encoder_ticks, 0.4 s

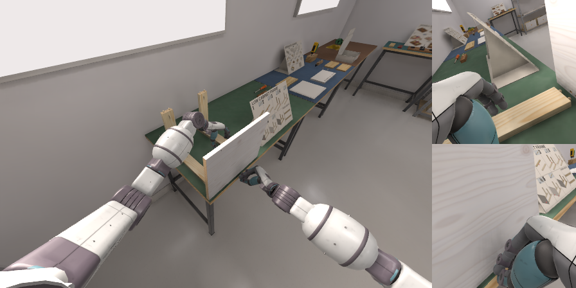R joints 14 48 -40 115 8 -32 92, 559 -123 835, 23 67 -71, 97 -25 7, 0, tips 21 53 152, 33 62 154, 8 62 153. L joints 47 13 -30 75 51 -64 -17, 788 -2 876, -5 -20 -98, -74 67 -10, 84, tips 21 -6 153, 34 -110 155, 9 -110 154. Torso joints 556. Base. Head 2 46. Camera 125 3 1538, 70 3 -72, 4 -100 0
2212,2592,1595,3361,2135,1685,3096,0,21,53,152,33,62,154,8,62,153,2584,2200,1703,2898,2626,1316,1853,84,21,-6,153,34,-110,155,9,-110,154,556,0,0,2048,2072,2571

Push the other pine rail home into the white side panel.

2054,2413,1769,3339,1969,1730,3221,0,21,51,152,34,64,154,9,63,154,2643,2144,1679,2770,2602,1332,1843,84,21,-6,153,34,-110,155,10,-110,155,557,0,0,2048,2072,2571
